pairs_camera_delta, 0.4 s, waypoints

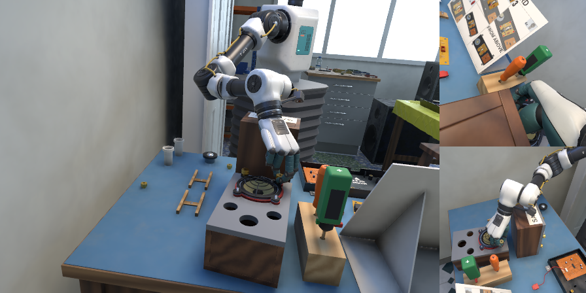R 145 69 731, -10 90 42, 42 42 -81, 9, tips 16 38 123, 24 62 124, 6 61 125, -10 43 56, -22 42 51. Base. Camera 456, 7 -93 -36

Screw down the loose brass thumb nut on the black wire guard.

position x=-2 y=+1 z=-2 rotation rx=+2.3 ry=-28.0 rz=-10.7 grip=+3 thumb thumb_x=+0 thumb_y=-1 thumb_z=+0 index index_x=+0 index_y=+2 index_z=+0 middle middle_x=+0 middle_y=+2 middle_z=+0 ring ring_x=+1 ring_y=-1 ring_z=+0 little little_x=+1 little_y=-1 little_z=+0 | base forward=+0 left=+0 turn_left=+0.0
